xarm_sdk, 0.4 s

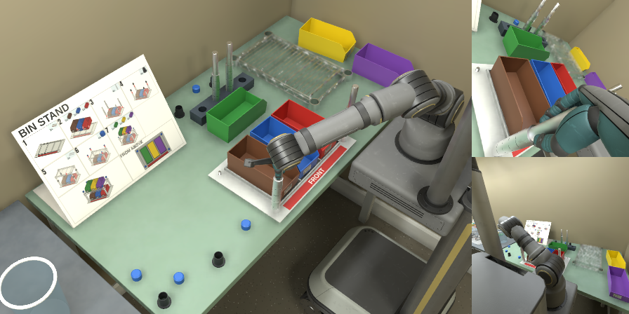R 264 404 170, 1 1 -100, 50 -86 0, 12, tips 12 24 104, 18 49 105, 3 47 105. Base. Camera -198 1104 1146, 44 -51 -74, -75 -66 1
arm.set_servo_cartesian([264.2, 404.5, 170.1, -179.8, -0.5, 30.2])
arm.set_gripper_position(121)
arm.move_thumb(11.9, 24.3, 104.5)
arm.move_index(17.8, 49.3, 105.5)
arm.move_middle(3.2, 47.5, 105.0)
base.move(0.0, 0.0, 0.0)

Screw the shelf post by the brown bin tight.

arm.set_servo_cartesian([263.2, 404.9, 170.6, -180.1, 0.0, 14.9])
arm.set_gripper_position(0)
arm.move_thumb(16.3, 36.9, 100.8)
arm.move_index(17.2, 39.2, 101.5)
arm.move_middle(3.7, 42.7, 102.5)
base.move(0.1, 0.1, 0.0)
